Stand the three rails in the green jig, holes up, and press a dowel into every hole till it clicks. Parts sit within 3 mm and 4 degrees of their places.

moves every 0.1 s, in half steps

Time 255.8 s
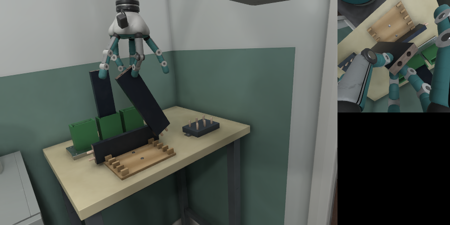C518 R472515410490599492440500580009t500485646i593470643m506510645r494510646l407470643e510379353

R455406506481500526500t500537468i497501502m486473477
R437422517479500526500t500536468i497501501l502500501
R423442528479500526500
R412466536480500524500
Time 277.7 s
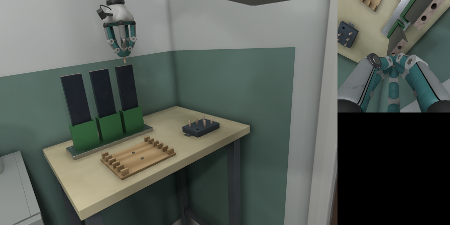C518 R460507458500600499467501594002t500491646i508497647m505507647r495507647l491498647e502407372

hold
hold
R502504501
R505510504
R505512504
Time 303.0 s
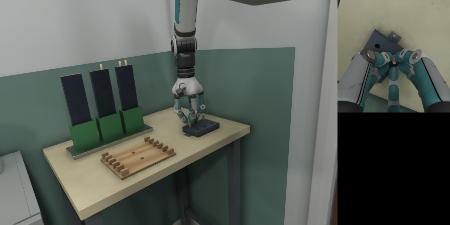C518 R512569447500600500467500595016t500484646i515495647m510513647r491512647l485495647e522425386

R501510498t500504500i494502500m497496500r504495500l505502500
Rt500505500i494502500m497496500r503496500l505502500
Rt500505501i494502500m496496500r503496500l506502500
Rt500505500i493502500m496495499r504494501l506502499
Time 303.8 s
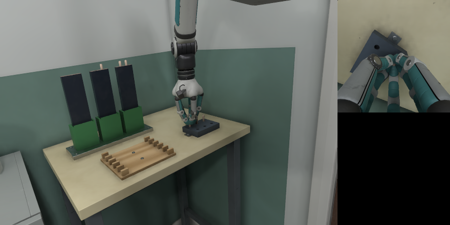C518 R512570447500600500467500595003t500491647i509497648m505508650r494508649l491497650e522426386

Rt500517489i474509480m485479477r516477479l525508477
Ri475508482m486479480r516478480l524508480
R499492497t500515490m486479482r515479481l523508482
R499482497
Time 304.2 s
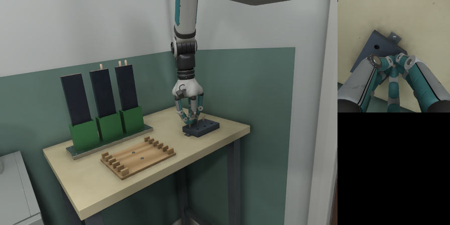C518 R512569447500600500467500595002t500492646i508497647m505508647r495508648l492498647e522426386

R501462498
R502438496
R488418497
R469408495
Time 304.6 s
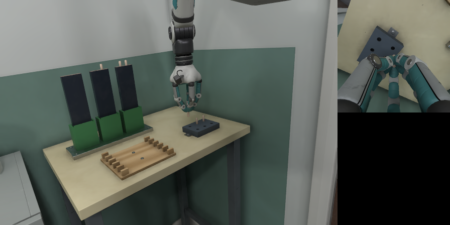C518 R510556447500600500467499595002t500492646i508497647m505508647r495508647l492498647e522417383

R445412494
R426424492
R416434491
R411436492
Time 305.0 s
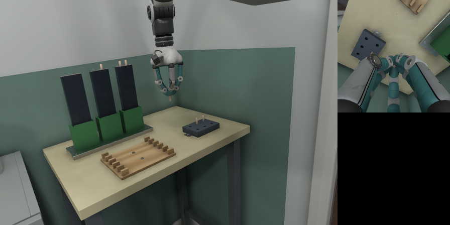C518 R494540445500600500467500595002t500492646i508497647m505508647r495508647l492498647e515406377

R412436490
R412436490
R414436491
R414436491t500514492i476508483m487478482
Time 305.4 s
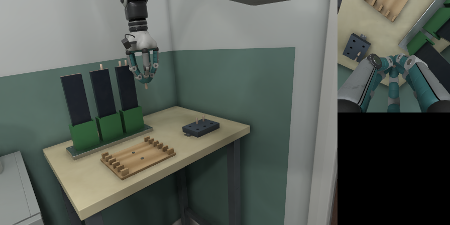C518 R475527444500600500467500595002t500492646i508497647m505508647r495508647l492498647e507401371

R411436492
R412436490
R414436491
R414436491
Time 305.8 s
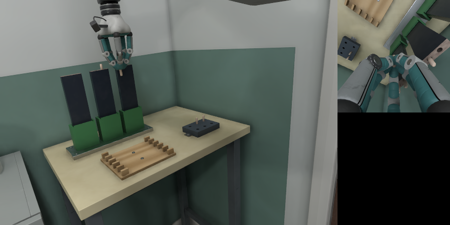C518 R456514442500600500467500595002t500492647i508497647m505508647r495507647l492497647e500398366

R414438491
R416440491
R430462494
R454496494
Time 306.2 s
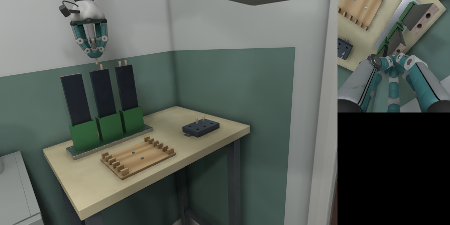C518 R440504441500600500467500595002t500492647i508497647m505508647r495507647l492497647e494400364

R478516496
R495512497
hold
hold
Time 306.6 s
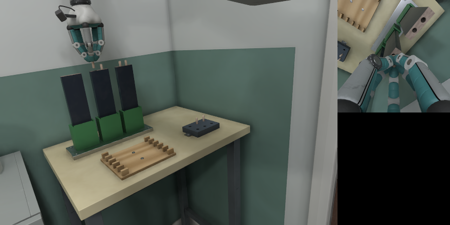C518 R438507440500600500467500595002t500492647i509497647m505508647r495507647l492497647e492403364

Rt500514491m487478481r515478482l523509482
hold
hold
R503498499
hold
R503498499
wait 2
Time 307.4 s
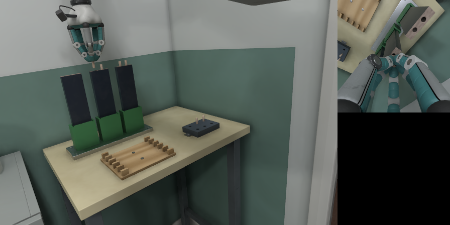C518 R438507440500600500467500595002t500492646i508497647m505508647r494508648l492498647e492403364

R504504502
R505512504
R505514504
R502512501
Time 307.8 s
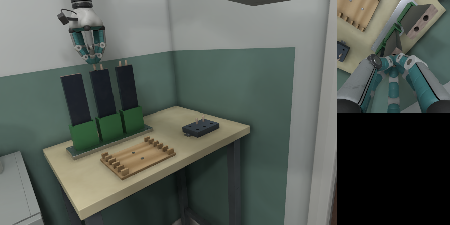C518 R439509441500600500467500595002t500492646i508497647m505508647r494508648l492498647e492404365

R501512498
R501512498
R503508499
hold
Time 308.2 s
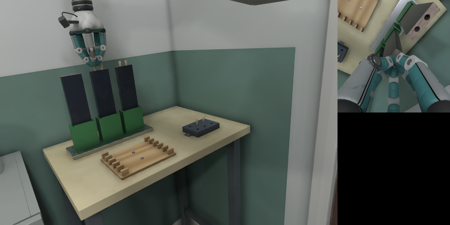C518 R438511442500600500467499595002t500492646i508497647m505508647r495507648l492498647e491405365

hold
hold
R502516496t500523484i465511469m480468466r522469467l534513468
R504528495t500534470i454515446m473460443r529460443l544516445
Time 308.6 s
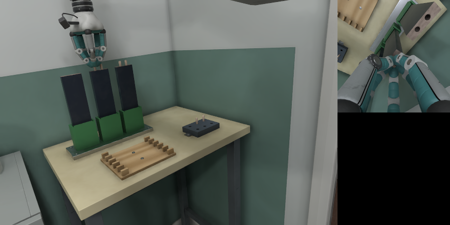C518 R438512442500600500467499595001t500492646i508497647m505508647r495507647l492498647e491406366

R504534495t500535468i453515442m473460440r529460440l545516442
R504536495r529460441l544516443
R505542494t500536466i453515441m472461443r529460442l545513444
R505544494t500535466
